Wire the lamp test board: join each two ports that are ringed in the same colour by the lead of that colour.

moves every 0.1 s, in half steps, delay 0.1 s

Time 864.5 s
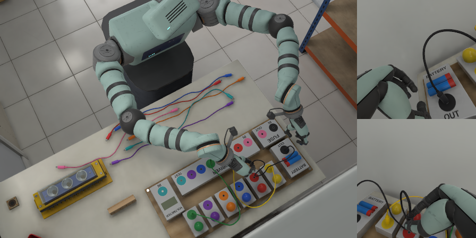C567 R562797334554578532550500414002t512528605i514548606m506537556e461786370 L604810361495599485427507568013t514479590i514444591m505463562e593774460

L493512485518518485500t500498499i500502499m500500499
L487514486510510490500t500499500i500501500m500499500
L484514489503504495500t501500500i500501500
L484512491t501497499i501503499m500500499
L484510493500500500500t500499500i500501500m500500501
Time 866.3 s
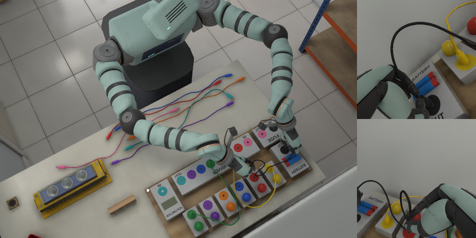C567 R562797334554578532550500414002t512528605i514548606m506537556e461786370 L600817355504600496436505576003t515472590i515450592m505464562e588777451

Lt500498500i501505500
Lt500497500i501505500
Lt500496500i501505499
Lt500500499i500501499
Lt501496498i501505497m500500498
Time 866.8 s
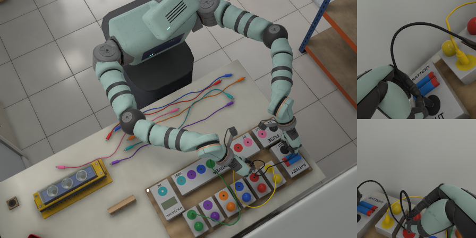C567 R562797334554578532550500414002t512528605i514548606m506537556e461786370 L600817355503600496435505576000t514470591i516455593m505464563e588777451

Lt501495497i501506496m500500497
Li501506497
Lm500500497
hold
Lm500500497
hold
L498498502t501494497m500500497
L496502503t501493497i501507496
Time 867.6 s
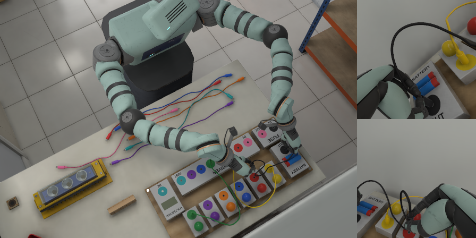C567 R562797334554578532550500414002t512528605i514548606m506537556e461786370 L600817355503600496435505576000t515471591i516455592m505463556e588777451

L496508503m500500498
L496516503m500499498
L498524502e499510492
L500530500e496508491
L500528500e498514490
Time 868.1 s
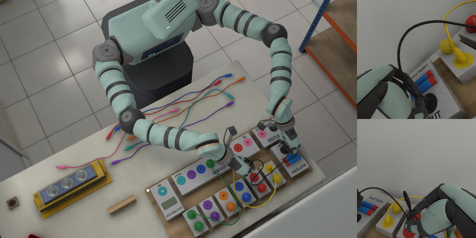C567 R562797334554578532550500414002t512528605i514548606m506537556e461786370 L600819356504600495435506576000t515471589i517455591m505463553e588777451

L500528500
hold
hold
hold
L500516500
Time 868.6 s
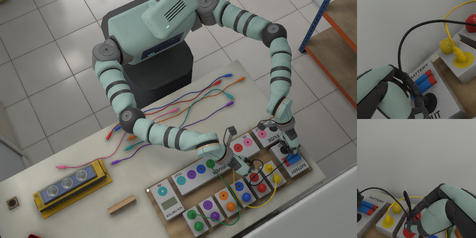C567 R562797334554578532550500414002t512528605i514548606m506537556e461786370 L600819356504600495435506576000t515471588i517454590m505462553e588778450

L500504500
L498498500
L498494500t500494499i500505498
L498494500t500498499i500501499
L498494502t500500499i500499499
